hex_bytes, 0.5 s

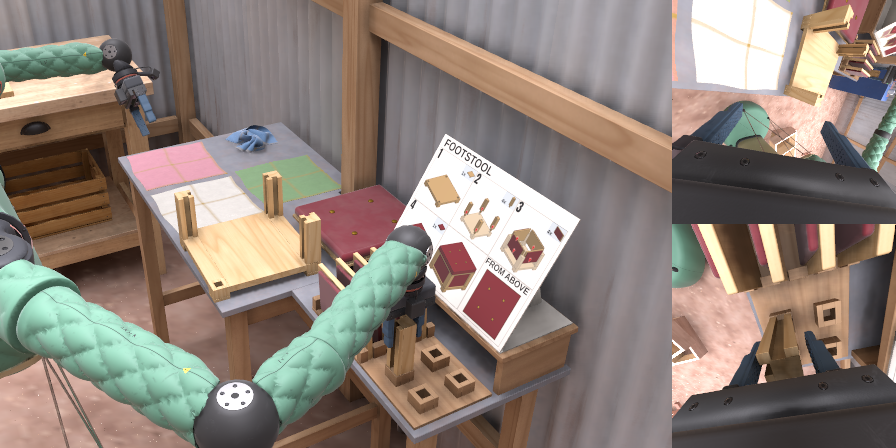R 139 983 1154, 0 100 0, 88 0 48, 57. L -503 852 1862, 43 76 -49, 37 -64 -67, 110. Base. Camera 1103, 0 53 85, 100 -1 0

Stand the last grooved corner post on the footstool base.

8197E78088067FC800EE7800800800800800800000800800800
